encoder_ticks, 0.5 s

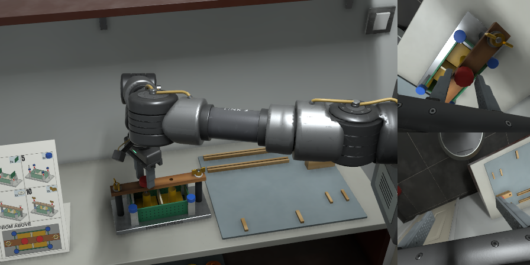R joints 154 6 -125 119 -34 44 -154, 381 -62 450, 0 0 -100, 0 100 0, 110. L joints 83 84 -100 77 -73 3 33, 358 695 131, 0 0 -100, 77 64 0, 41. Torso joints 851. Base. Camera -712 527 1066, 81 2 -59, 1 -100 -1
3803,2112,627,3405,1656,2550,295,110,2988,3001,915,2926,1214,2082,2429,41,851,0,0,2048

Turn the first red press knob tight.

3803,2113,629,3404,1654,2552,294,110,3028,3002,869,2933,1221,2083,3152,1,850,0,0,2048
